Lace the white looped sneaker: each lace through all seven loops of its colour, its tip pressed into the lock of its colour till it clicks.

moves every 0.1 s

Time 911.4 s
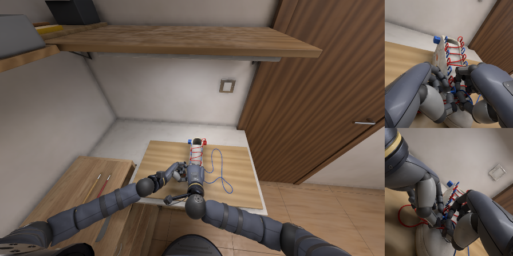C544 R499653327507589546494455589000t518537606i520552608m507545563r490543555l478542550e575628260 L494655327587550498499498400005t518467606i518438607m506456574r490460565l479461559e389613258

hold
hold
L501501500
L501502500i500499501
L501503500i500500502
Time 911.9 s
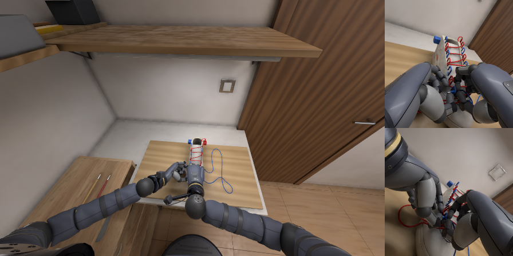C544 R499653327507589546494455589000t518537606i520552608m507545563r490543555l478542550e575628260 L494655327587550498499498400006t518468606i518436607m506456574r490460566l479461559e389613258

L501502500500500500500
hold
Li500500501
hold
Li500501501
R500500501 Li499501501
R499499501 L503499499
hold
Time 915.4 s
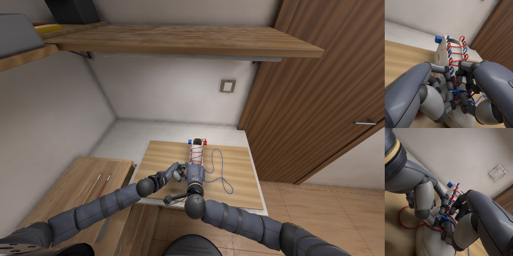C544 R498653327507589546494455589006t517532606i518563608m506544573r490541564l478539558e575628260 L494656327587550498500497400000t518464606i525450608m506455564r490459557l479459552e390614257

R501499499t501498501i500498500m500500501r500500502l501500501
R501498499i500499500 L503498496
R501494498 L501499497
R501490496t501499501l500500501 L497499497
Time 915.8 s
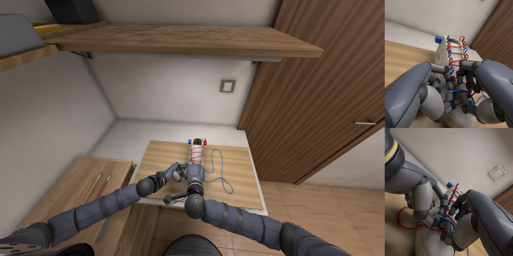C544 R498652327507589545494455589007t518531607i518562608m506543574r490541565l479539559e575628260 L494656327587550498500497400000t518464606i525449608m506455563r490458556l478458551e389613257

R502487496t500500501 L492500498
R503487496t500502500 L486501499
R506487498e507496503 L480500503502500502500t500495498r500499499
R510488499e511495503 L476497506504499504500t501495498
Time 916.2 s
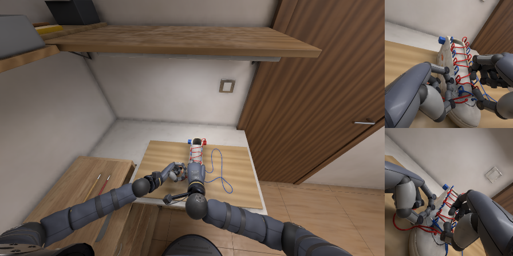C544 R500646326507589546494455589006t518532607i518562608m506543574r490541566l478539560e576627261 L488656328586551499499499400000t517461605i523452607m506455563r490458556l478458551e386610257

R511491499 L479494507505499505500
R507496499 L489496504i497502498
hold
hold
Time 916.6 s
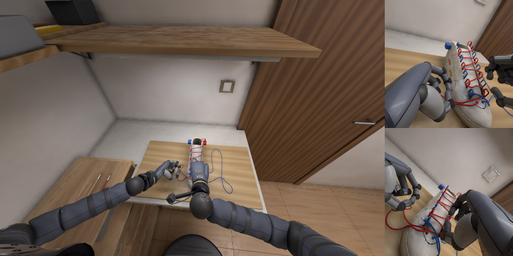C544 R503644326507589546494455589005t518532607i518562608m506543574r490541566l478539560e579626261 L482655329584555502500503400000t517461605i521451607m506455563r490457556l478458551e382608256

L503499499500499503500t501497499i500503498m500499499r499499499l500500499
L506498497500497508500t501499500i500501499m500500501r500500501l500500501
L510497495499495513500t500503501i499494500m500501505r500501502l501502504
L512496493499494516500t500507502i498489501m500501507r500502506l501501505
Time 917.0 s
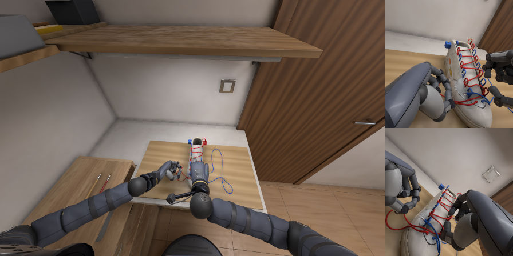C544 R503644326507589546494455589005t518532607i518562608m506543574r490541566l478539560e579626261 L485654328577563505504503400000t517461605i520449607m506455564r490457557l478458552e385610255

L514495494499493516500t500507502i498489501m500500506r500502508l500502504
L513497495499493515500t500505501m500500506
L511499496499495512500i499498500m500501505r500501505l500500502
L509501498500498507500r500500502l500500502
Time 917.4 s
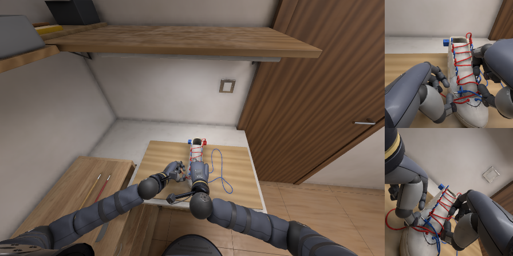C544 R503644326507589546494455589005t518532607i518562608m506543574r490541566l478539560e578626261 L489654326562578510512503401005t517468607i518438608m506456572r490460564l478460556e392617256

L508503499500499503500r500500502
L507504500m500500501l500500502
L506503500
L504502501l501500501
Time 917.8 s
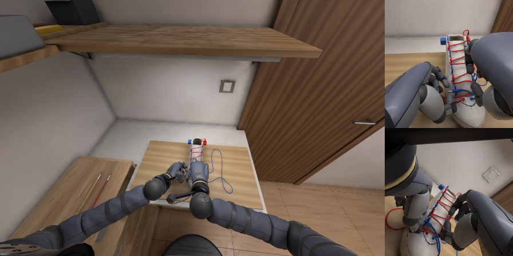C544 R503644326507589546494455589005t518532607i518562608m506543574r490541566l478539560e579626261 L492655326559580511513503401005t517468607i518439608m506457574r490460566l478460558e396619257

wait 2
Ll500501501
hold
Lt501496500i501505500
L501501500t501495500
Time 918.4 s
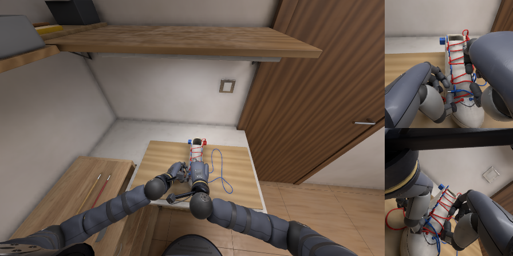C544 R503644326507589546494455589005t518532607i518562608m506543574r490541566l478539560e579626261 L492655326560580511513503401003t517466607i518441608m506457574r490460566l478461560e396619257

Li500505500
Li501505500
Li501505500
Lt500499500i501505500
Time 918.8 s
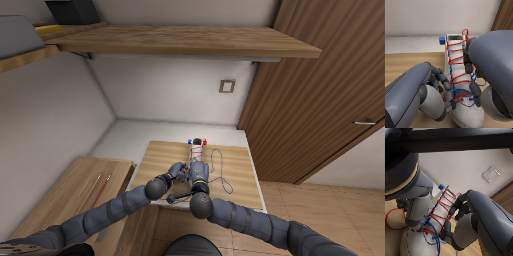C544 R503644326507589546494455589005t518532607i518562608m506543574r490541566l478539560e579626261 L493655326560580510513503401000t518463607i519447608m506457574r490460566l478461560e397620257

Lt499498500
Lt500500499i500502499
Lt500498497i500504497m500500498r500500498l501500498
Lm500500497r500500497
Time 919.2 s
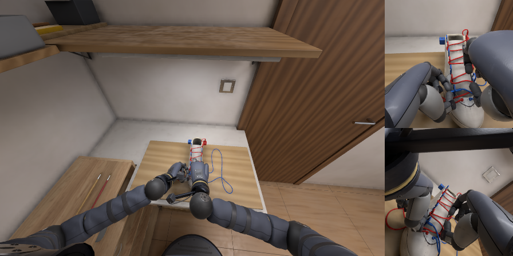C544 R503644326507589546494455589005t518532607i518562608m506543574r490541566l478539560e579626261 L493655326560580510513503401000t518464606i519448608m506457573r490460566l479461559e397620257

Lt500496498m500500497l501500497
Lm500500497r500500497
Lm500500497r500500497l500500498
Li501504498m500500497r500500497l500499498
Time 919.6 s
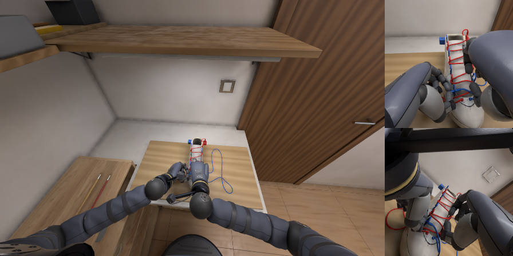C544 R503644326507589546494455589005t518532607i518562608m506543574r490541566l478539560e579626261 L493655326560580510513503401000t518464606i519448608m507456569r490460562l479461556e397620257

hold
Lm500500497r500499498l500499498
hold
hold
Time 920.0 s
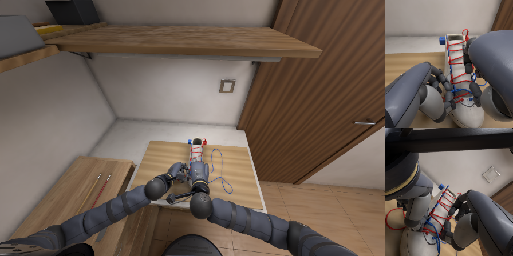C544 R503644326507589546494455589005t518532607i518562608m506543574r490541566l478539560e579626261 L493655326560580510513503401000t518463606i519448608m507456566r490459560l479460554e397620257

R500501500500499503500 L500500499500501498500
R499503500500498505500 L500499500499502496500
R498506500499497509500 L500499500498502493500
R497508501499496512500 L500499501499503491500
